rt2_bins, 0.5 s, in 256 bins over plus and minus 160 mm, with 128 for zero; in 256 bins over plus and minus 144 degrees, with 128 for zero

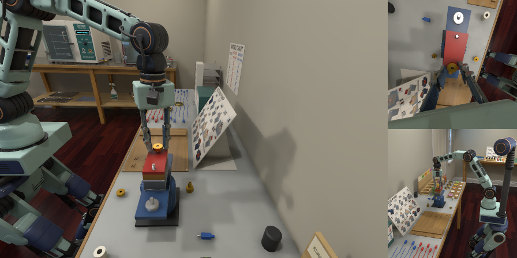R 552 -142 222, 0 -1 -100, -92 -39 0, 37. Base. Camera 631 -600 514, 6 88 -47, 100 -5 3

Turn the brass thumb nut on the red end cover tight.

0 128 128 128 128 128 182 187 128 128 128
